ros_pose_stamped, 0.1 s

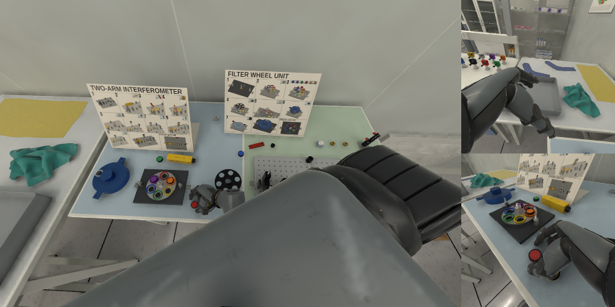R 297 33 13, -5 62 -79, 99 -6 -11, 27, tips 17 17 123, 26 76 125, 6 44 75, -13 40 67. L 433 540 324, 63 -11 -77, -17 -99 0, 96, tips 17 13 122, 29 -106 123, 6 -107 125, -18 -107 121. Base. Head -28 60. Camera 108 -31 672, 44 -23 -87, -47 -88 0
right_pose: {position: {x: 0.2973, y: 0.0327, z: 0.0133}, orientation: {x: -0.701, y: -0.633, z: -0.199, w: 0.260}}
right_gripper: {position: 0.0265}
right_thumb: {thumb_x: 0.0169, thumb_y: 0.0169, thumb_z: 0.1233}
right_index: {index_x: 0.0262, index_y: 0.0758, index_z: 0.1251}
right_middle: {middle_x: 0.0056, middle_y: 0.0440, middle_z: 0.0747}
right_ring: {ring_x: -0.0131, ring_y: 0.0403, ring_z: 0.0666}
left_pose: {position: {x: 0.4333, y: 0.5397, z: 0.3237}, orientation: {x: 0.936, y: -0.080, z: 0.341, w: 0.029}}
left_gripper: {position: 0.0960}
left_thumb: {thumb_x: 0.0169, thumb_y: 0.0126, thumb_z: 0.1220}
left_index: {index_x: 0.0291, index_y: -0.1060, index_z: 0.1235}
left_middle: {middle_x: 0.0056, middle_y: -0.1069, middle_z: 0.1246}
left_ring: {ring_x: -0.0180, ring_y: -0.1070, ring_z: 0.1210}
base: {forward: 0.0000, left: 0.0000, turn_left: 0.000}
head: {pan: -0.493, tilt: 1.053}

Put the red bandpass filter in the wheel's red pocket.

right_pose: {position: {x: 0.2972, y: 0.0325, z: 0.0123}, orientation: {x: -0.702, y: -0.633, z: -0.198, w: 0.260}}
right_gripper: {position: 0.0240}
right_thumb: {thumb_x: 0.0169, thumb_y: 0.0199, thumb_z: 0.1233}
right_index: {index_x: 0.0262, index_y: 0.0728, index_z: 0.1251}
right_middle: {middle_x: 0.0056, middle_y: 0.0441, middle_z: 0.0751}
right_ring: {ring_x: -0.0133, ring_y: 0.0401, ring_z: 0.0660}
left_pose: {position: {x: 0.4336, y: 0.5397, z: 0.3235}, orientation: {x: 0.936, y: -0.080, z: 0.341, w: 0.029}}
